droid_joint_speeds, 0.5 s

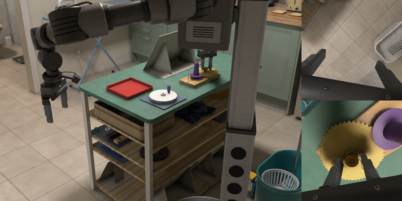R joints 1 83 -86 72 -5 11 144, 93 -723 68, 0 -1 -100, 82 57 0, 40. L joints 83 34 -105 82 -70 -3 138, 558 299 234, 0 0 -100, 0 100 0, 110. Torso joints 945. Base. Camera -56 1351 846, 21 -87 -44, -97 -23 -1

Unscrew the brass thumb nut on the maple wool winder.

[0.01, 0.00, -0.02, 0.00, 0.01, 0.00, -0.21, 1.00, 0.00, 0.00, 0.00, 0.00, 0.00, 0.00, 0.00, 0.00, 0.000, 0.000, 0.000, 0.000]
